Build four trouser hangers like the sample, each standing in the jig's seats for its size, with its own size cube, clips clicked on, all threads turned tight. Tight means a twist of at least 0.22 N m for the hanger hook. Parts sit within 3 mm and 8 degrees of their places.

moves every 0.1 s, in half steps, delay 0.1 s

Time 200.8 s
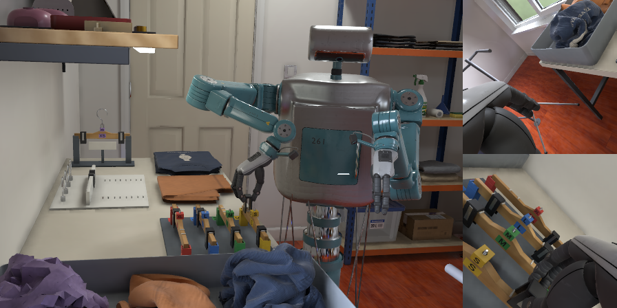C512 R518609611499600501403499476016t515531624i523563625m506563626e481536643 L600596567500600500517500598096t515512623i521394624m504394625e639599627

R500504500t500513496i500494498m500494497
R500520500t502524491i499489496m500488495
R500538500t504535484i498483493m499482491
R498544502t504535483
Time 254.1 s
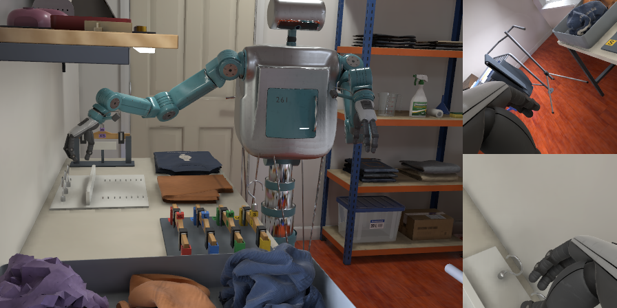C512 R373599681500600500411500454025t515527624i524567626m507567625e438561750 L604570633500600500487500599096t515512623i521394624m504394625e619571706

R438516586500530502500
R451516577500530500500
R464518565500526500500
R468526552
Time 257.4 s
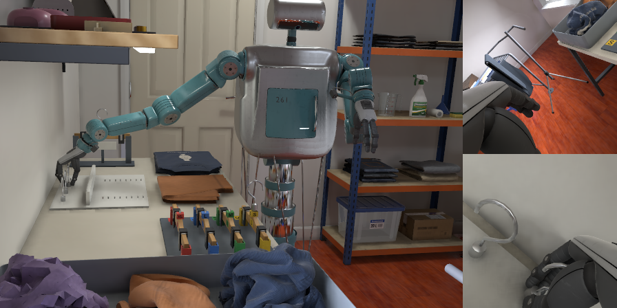C512 R354630707500600501401500485008t515534625i524557626m506559625e440564746 L604570633500600500487500599096t515512623i521394624m504394625e619571706

R502438498
R506410485
R510402470t501507498
R523418455500494500500i499495498
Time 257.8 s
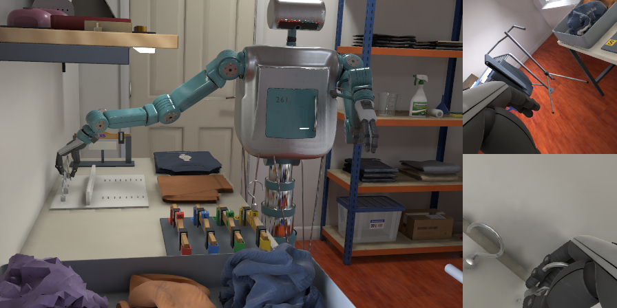C512 R355619706500600501401500485008t515534624i524557626m506559625e439563750 L604570633500600500487500599096t515512623i521394624m504394625e619571706

R535442445500486500500
R545466438500476500500
R549482429500468500500
R556494418498466500500e499500490
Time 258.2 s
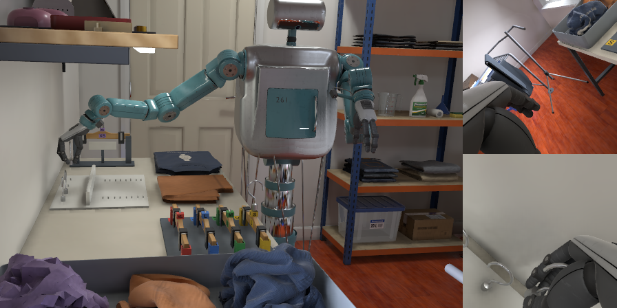C512 R361606695500600501403500476008t515534624i524556626m506558625e439562751 L604570633500600500487500599096t515512623i521394624m504394625e619571706

R561498410498470500500
R565498407498472500500
R567496409500474498500
R569496411500474498500
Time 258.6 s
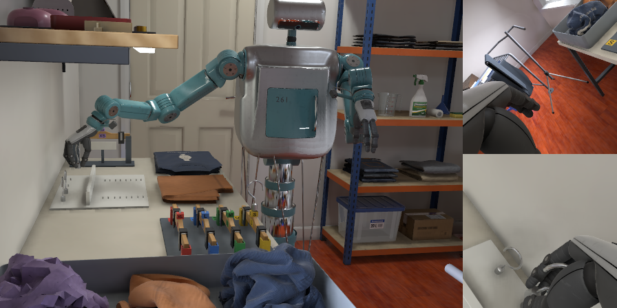C512 R374605677499600500411499455008t515534624i524556626m506558625e439563747 L604570633500600500487500599096t515512623i521394624m504394625e619571706

R572498412500474500500
R574498414498474500500
R576496416498476500500
R578496418500476498500
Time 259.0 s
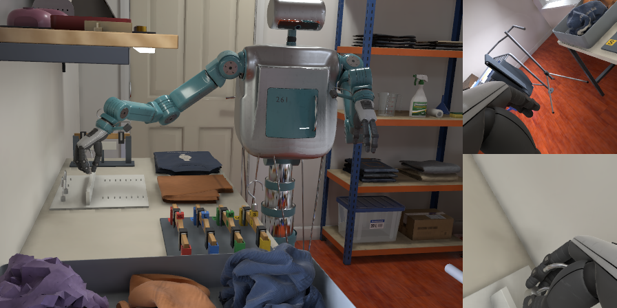C512 R387605661499600501419499441008t515534624i524556626m506558625e439563739 L604570633500600500487500599096t515512623i521394624m504394625e619571706

R580498419500476498500
R581498423498476500500
R583498425498478500500
R587498426498478500500
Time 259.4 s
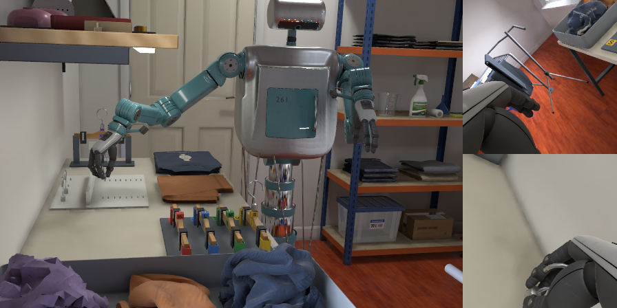C512 R403604644499600500431500428008t515534624i524556626m506558625e442564730 L604570633500600500487500599096t515512623i521394624m504394625e619571706

R588498428500476500500
R590498432500476498500
R593498436500478498500
R595498438498476500500
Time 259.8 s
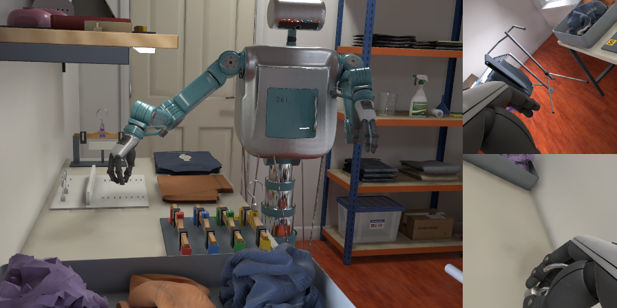C512 R423603626499600500445499416008t515534624i524556626m506558625e447565719 L604570633500600500487500599096t515512623i521394624m504394625e619571706

R595498440498476500500
R597498441500476500500
R600498445500476500500
R600498447500476500500
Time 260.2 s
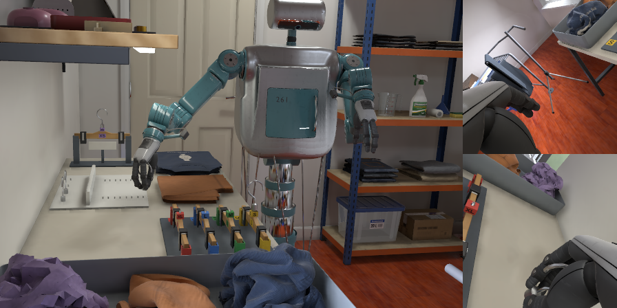C512 R443603614499600499460499408008t515534624i524556626m506558625e454567708 L604570633500600500487500599096t515512623i521394624m504394625e619571706

R600498449498476498500
R601498453498474498500
R603496455500474500500
R605496456500474500500
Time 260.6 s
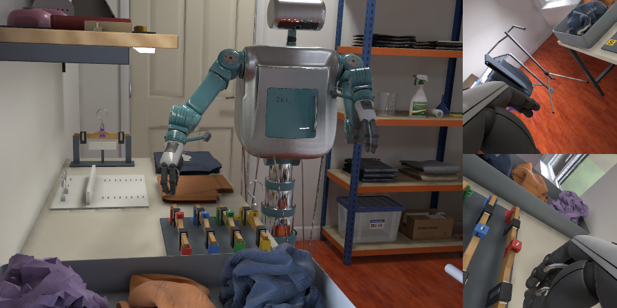C512 R464603603499600499477499403008t515534624i524556626m506558625e464566699 L604570633500600500487500599096t515512623i521394624m504394625e619571706

R606496458500472500500
R600498463498468500500
R595498468498468500500
R582500478500470500500
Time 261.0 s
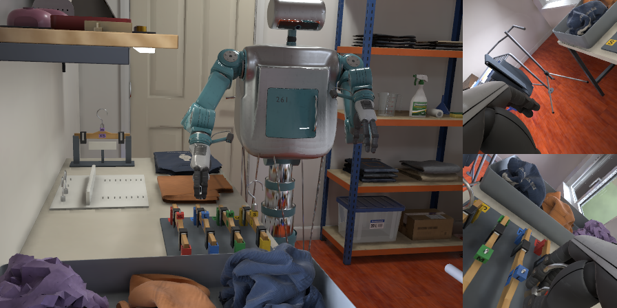C512 R486602594499600499498499400008t515534624i524556626m506558625e475564689 L605570633500600500487500599096t515512623i521394624m504394625e619571706

R570504483500476500500
R556516483500486498500
R544524480
R527516487
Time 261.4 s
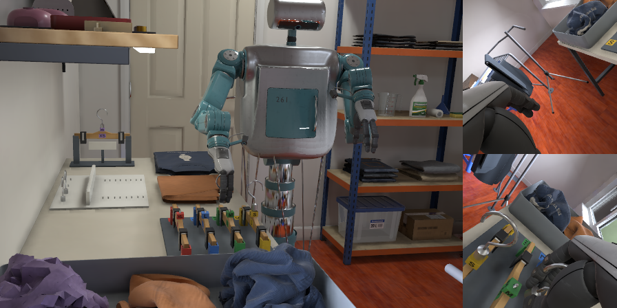C512 R501603589499600498515499401008t515534624i524556626m506558625e483561684 L604570633500600500487500599096t515512623i521394624m504394625e619571706

hold
R500500500498500500500
hold
hold
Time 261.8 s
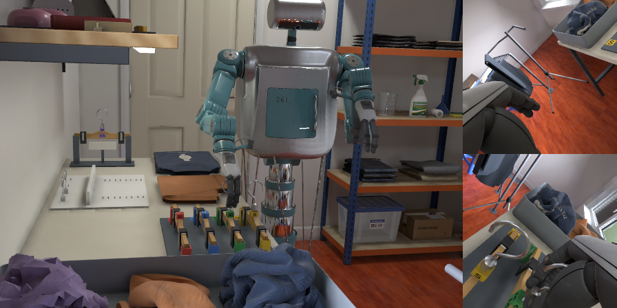C512 R505606588500600498515498401008t515534624i524556626m506558625e486560683 L604570633500600500487500599096t515512623i521394624m504394625e619571706

R500500498500504502500
R502502500503512506500
R502504500503512506500
R502508500
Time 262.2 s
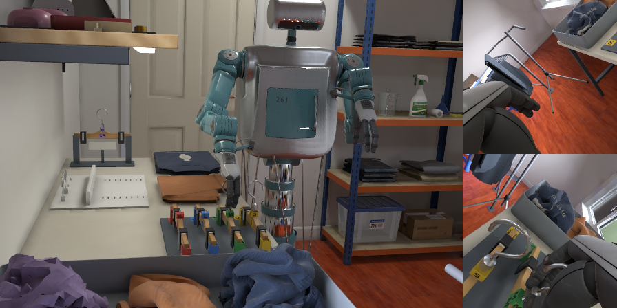C512 R505606588498600498513498401008t515534624i524556626m506558625e487560683 L604570633500600500487500599096t515512623i521394624m504394625e619571706

R500510500500502502500
R500510500
R500506500
hold
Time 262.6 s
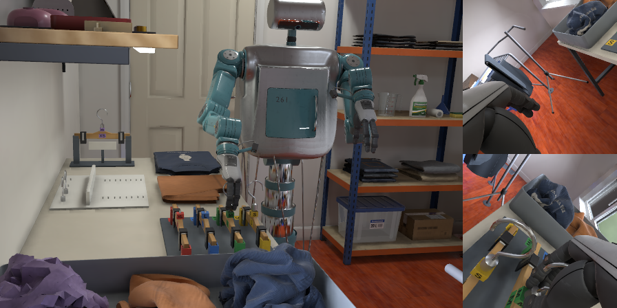C512 R505608588496600499509500400008t515534624i524556626m506558625e488560682 L604570633500600500487500599096t515512623i521394624m504394625e619571706

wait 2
Rt501506498i500497499
Rt500502500i500499500m500499500
Rt500499500i500501500m500501500
Rt500499500i499502500m500502500
Rt500498500i499502500m500502500
Rt500497500i500503500m500503500
Rt500494500i500507500m500506500
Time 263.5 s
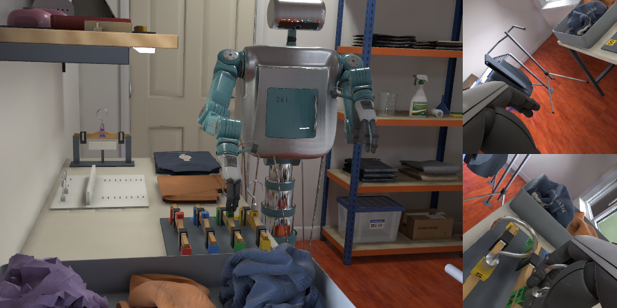C512 R505608588496600499509500400012t514532624i524558626m506560625e488560682 L604570633500600500487500599096t515512623i521394624m504394625e619571706

Rt501492500i500511500m500508500
R500500500t501494500
hold
hold
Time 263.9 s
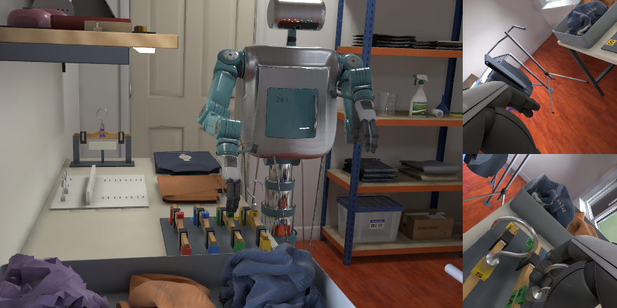C512 R505608588496600499509500400028t515525624i524569626m506568625e488560682 L604570633500600500487500599096t515512623i521394624m504394625e619571706

Rm501501500
R500494500
R500468500
R500438500
R500410500
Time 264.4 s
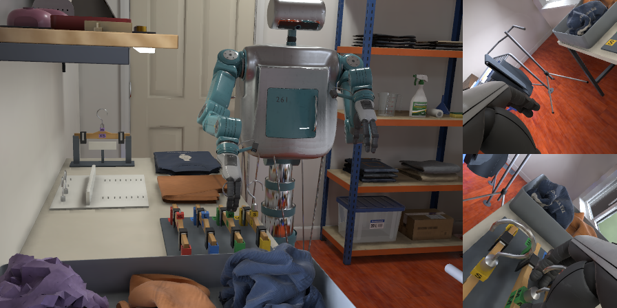C512 R505605588496600499509500400030t515524624i524570626m507569625e488560682 L604570633500600500487500599096t515512623i521394624m504394625e619571706

R496398501t500503500i500497500m500497500
R473404507t500505499i500497499m500498499
R447424515502504500500t500502500m500498500
R430456519502518498500i500499500e453494508
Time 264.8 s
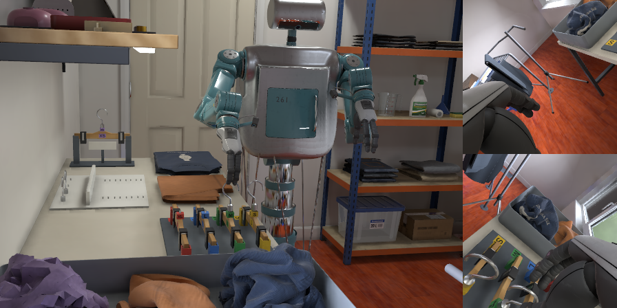C512 R503586588496600499509499400026t515526624i524568626m507568625e484555681 L605570633500600500487500599096t515512623i521394624m504394625e619571706

R422486520500530498500
R410508525500534500500
R401514531500532500500
R396518535500528500500
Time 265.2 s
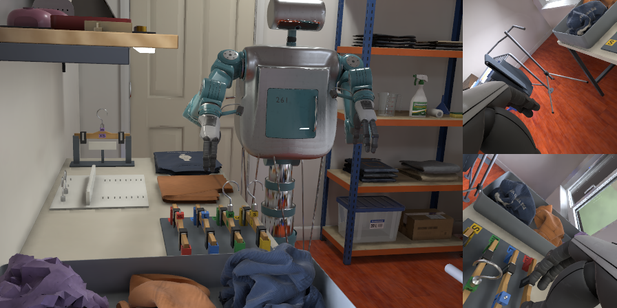C512 R487581593497600500491499400025t515526624i524567626m507567625e474556684 L605570633500600500487500599096t515512623i521394624m504394625e619571706

R394518538500528500500
R396516539500528500500
R397516543500526500500
R397516545500526500500
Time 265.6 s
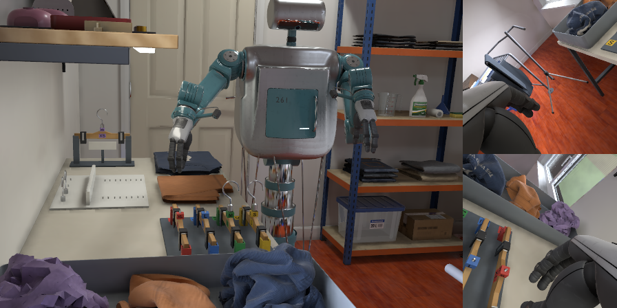C512 R468584600497600500473499404025t515526624i524567626m507567625e464560692 L604570633500600500487500599096t515512623i521394624m504394625e619571706

R399516547500526498500
R401516549500526500500
R402516551500524500500
R402516553500524500500
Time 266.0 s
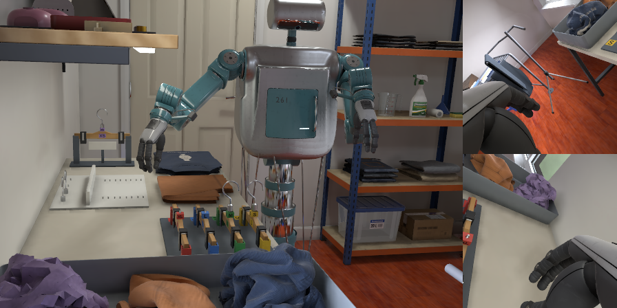C512 R446588609498600500455499410025t515526624i524567626m507567625e455562702 L604570633500600500487500599096t515512623i521394624m504394625e619571706

R404516556500524500500
R407516558500524500500
R407514560500524500500
R409516564500526500500
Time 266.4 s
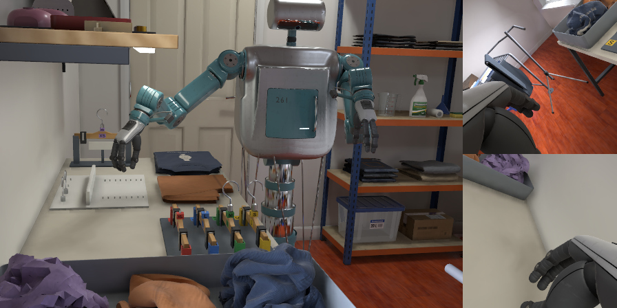C512 R424591622498600500439499421025t515526624i524567626m507567625e447562712 L604570633500600500487500599096t515512623i521394624m504394625e619571706

R410516568500526500500
R412516570502526500500
R414514571502524500500
R417516573500524500500
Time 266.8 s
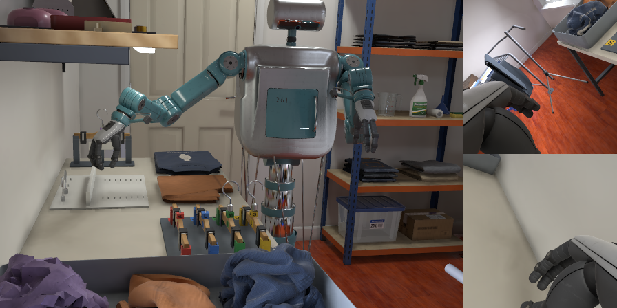C512 R405594636499600500425500433025t515526624i524567626m507567625e442562722 L604570633500600500487500599096t515512623i521394624m504394625e619571706

R419516575500526500500
R421516577500528500500
R421516579500526500500
R423518580500526500500
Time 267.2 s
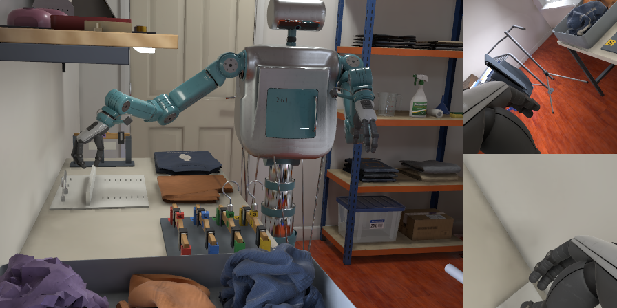C512 R388598652500600500414500448025t515526624i524567626m507567625e439562730 L604570633500600500487500599096t515512623i521394624m504394625e619571706

R426518582500528500500
R430518587502530500500
R436518587500528500500e494496531
R443516574500524500500e493492523
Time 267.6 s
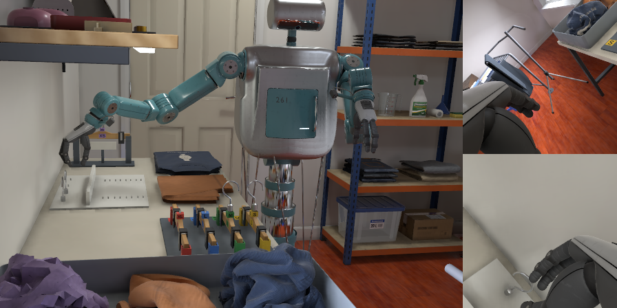C512 R372601670501600500406501466025t515526624i524567626m507567625e438562736 L604570633500600500487500599096t515512623i521394624m504394625e619571706

R452512554500520500500
R471506528500512502500
R489502509
hold
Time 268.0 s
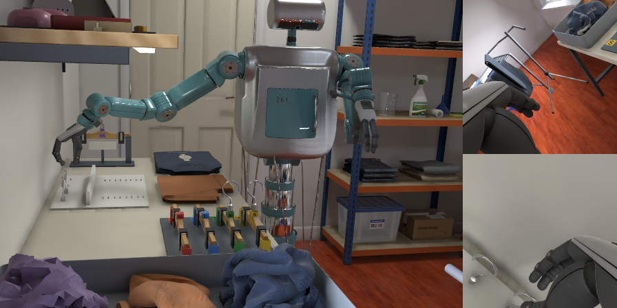C512 R363604681501600499402501480025t515526624i524567626m507567625e437560740 L604570633500600500487500599096t515512623i521394624m504394625e619571706

R500500500502500500500
hold
hold
hold
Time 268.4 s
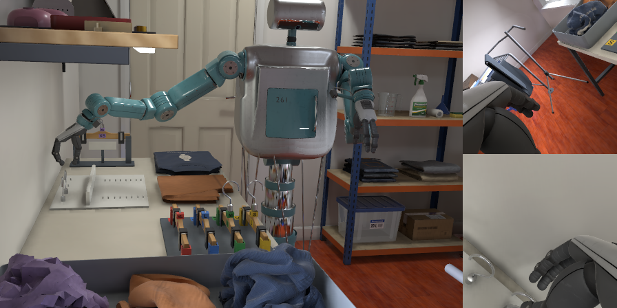C512 R362604682501600500402501480025t515526624i524567626m507567625e437560739 L604570633500600500487500599096t515512623i521394624m504394625e619571706

B502500499
B503501499
R500502502 B504501498
B505501497
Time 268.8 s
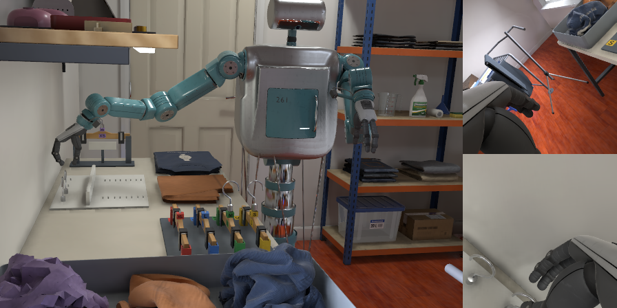C512 R363604681501600500402501480025t515526624i524567626m507567625e437560739 L604570632500600500487500599096t515512623i521394624m504394625e619571705

R501500506500498500500 B507501497
R501500506 B508501497
R501500506500498500500 B509501496
R499500506500498500500 B510501495
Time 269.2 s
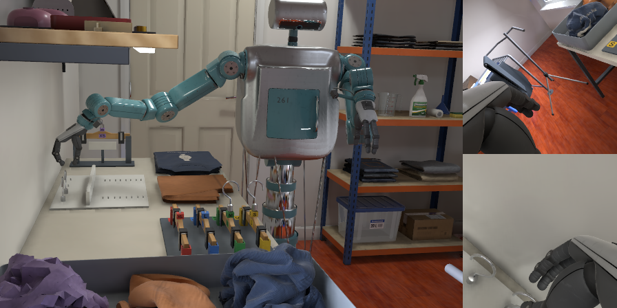C512 R363604681501600500402501480025t515526624i524567626m507567625e438560738 L604570628500600500488500599096t515512623i521394624m504394625e619571702

R499500508 B511501494
R499500508500498500500 B512501494
R501500510500496500500 B513502494
R501500510 B514502494
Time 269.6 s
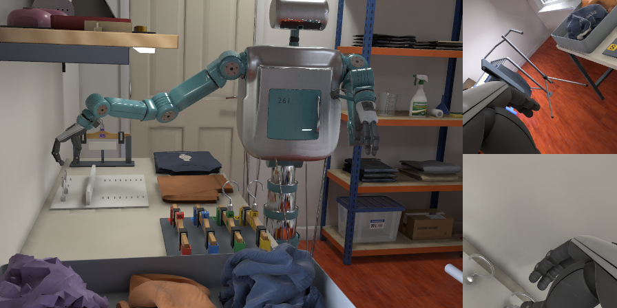C512 R362604682501600500402501481025t515526624i524567626m507567625e439561737 L603570624500600500490500599096t515512623i521394624m504394625e619571696

R501500510500498500500 B514502493
R499500510500498500500 B515502492
R500502512500496500500 B516502492
R500500512 B516502493
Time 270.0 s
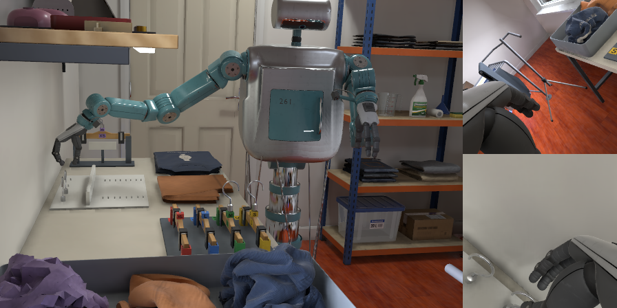C512 R362604682501600500402501481025t515526624i524567626m507567625e440561736 L601570616500600500492500600096t515512623i521394624m504394625e619571689

R499500510500496500500 B516502493
R500500512 B516502492
R500500512500498500500 B517502492
R500500512500496500500 B517502492
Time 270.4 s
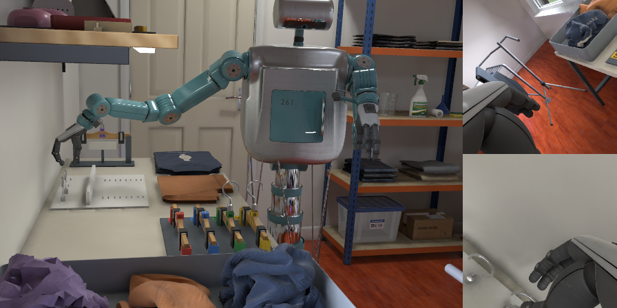C512 R362604682501600500402500481025t515526624i524567626m507567625e442562734 L600570608500600500495500600096t515512623i521394624m504394625e619571681

R502500512 B516502492
R502500512500498500500 B516502492
R500500512500496500500 B516502492
R499500510 B515502493
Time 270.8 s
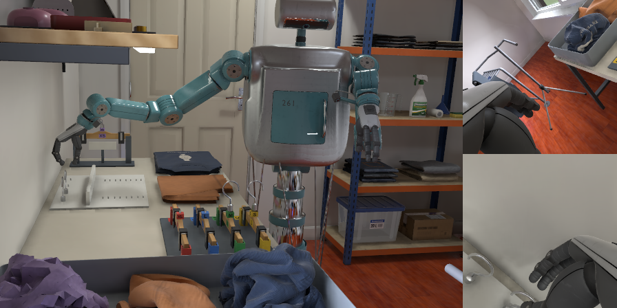C512 R362604682500600500402500481025t515526624i524567626m507567625e444562732 L598570600500600500497500600096t515512623i521394624m504394625e619571672

R499500510500498500500 B514501493
R499500510500498500500 B514501493
R499502510 B513502494
R501500508500498500500 B512502495
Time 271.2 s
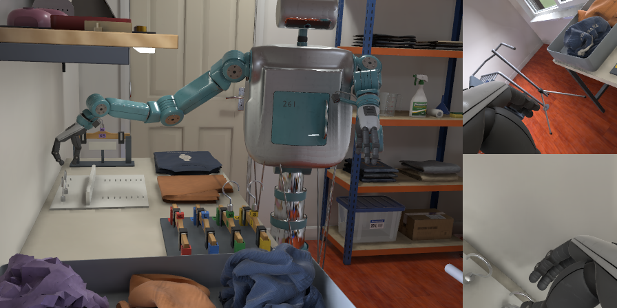C512 R362604683500600500402500481025t515526624i524567626m507567625e445562729 L595570593500600500499500600096t515512623i521394624m504394625e618571664

R501498508500496500500 B511501495
R499500508 B511501495
R499502508 B509501495
R501500506 B508501496
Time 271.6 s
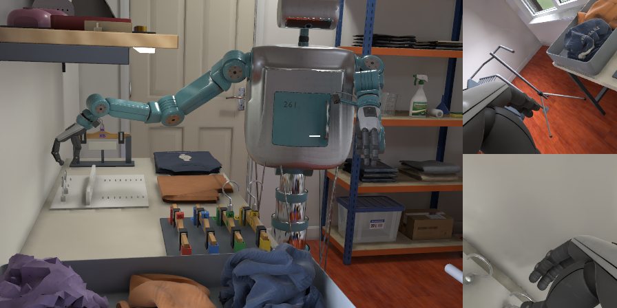C512 R362604682501600500402501481025t515526624i524567626m507567625e446562727 L594570587500600500501500600096t515512623i521394624m504394625e618571658

R501500506500498500500 B507501497
R501500504 B506501497
B504501498
R500500502 B502500499
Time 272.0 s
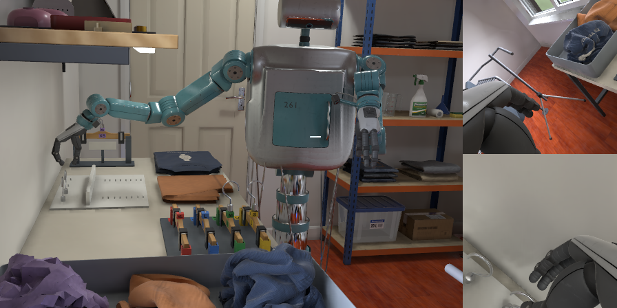C512 R362604682501600500402501481025t515526624i524567626m507567625e447563726 L593570584500600500502500600096t515512623i521394624m504394625e618571655

B501500499
hold
hold
hold
R489502507
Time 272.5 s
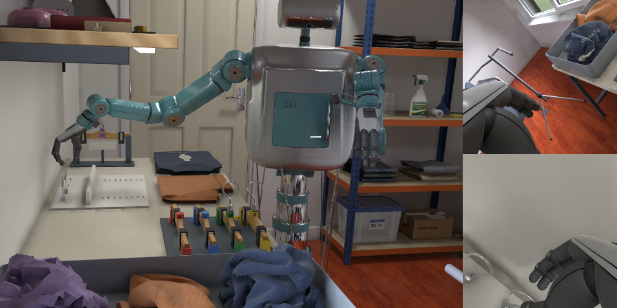C512 R362604683501600500402501481025t515526624i524567626m507567625e447563726 L593570583500600500502500600096t515512623i521394624m504394625e618571654

R479508513500498502500
R483516512
R491520507
R496514502
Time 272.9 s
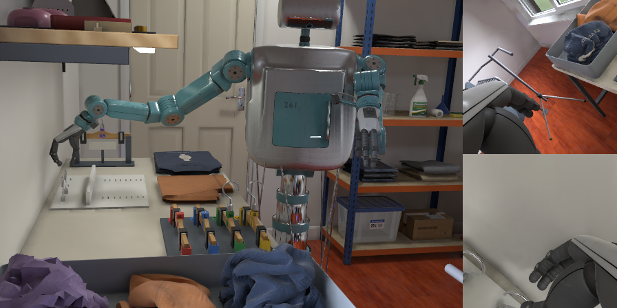C512 R359606685500600500402500480025t515526624i524567626m507567625e446562726 L593570584500600500502500600096t515512623i521394624m504394625e618571654

hold
R500502500
hold
hold
R500530500500504500500
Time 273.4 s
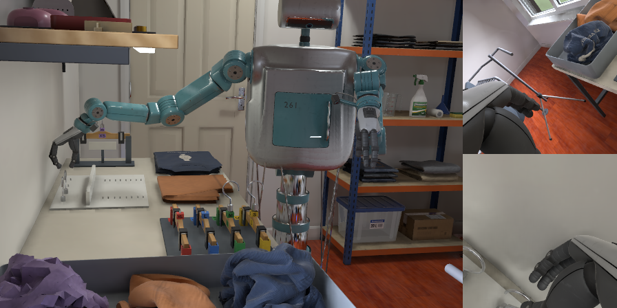C512 R359608685500600500402500480025t515526624i524567626m507567625e446562725 L593570584500600500502500600096t515512623i521394624m504394625e618571654

R502562502500510498500
R502580502
R500580500
R500572500
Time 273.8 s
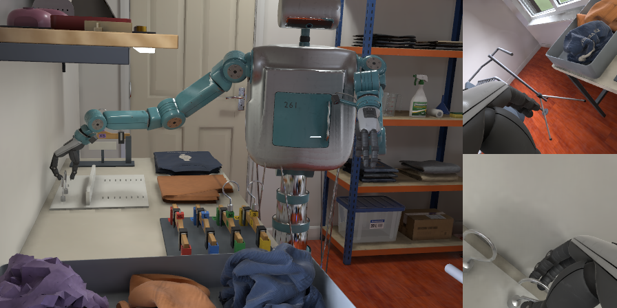C512 R359618685501600500401501485025t515526624i524567626m507567625e447564722 L593570584500600500502500600096t515512623i521394624m504394625e618571654

R500560500500500502500
R500534500
R500512500
hold
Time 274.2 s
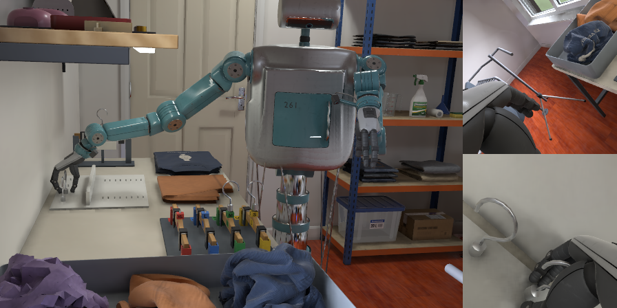C512 R359630685500600500401500485025t515526624i524567626m507567625e448566718 L593570583500600500502500600096t515512623i521394624m504394625e618571654

Rt500503500i500496500m500497500
Rt500505500i500494500m500495500
R500500500t500505500i500494500m500495500
Rt500505500i500494500m500495500
Rt500504500i500494500m500495500
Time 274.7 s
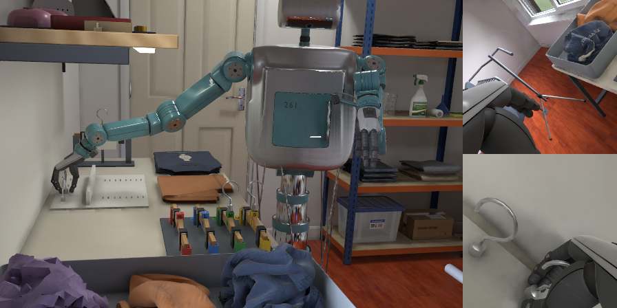C512 R359630685500600500401500485017t515530624i524562626m507563625e448566718 L593570584500600500502500600096t515512623i521394624m504394625e618571654

Rt500504500i500494500m500495500
Rt500505500i500499499m500495500
Rt500502499i500497499m500499499
Rt501506498i499495498m499498498
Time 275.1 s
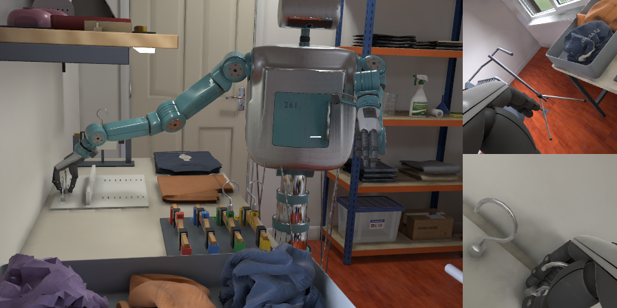C512 R359630685500600500401500485010t515533625i524558626m507559626e448566718 L593570584500600500502500600096t515512623i521394624m504394625e618571654

hold
R500494500
R502468498
R503436494
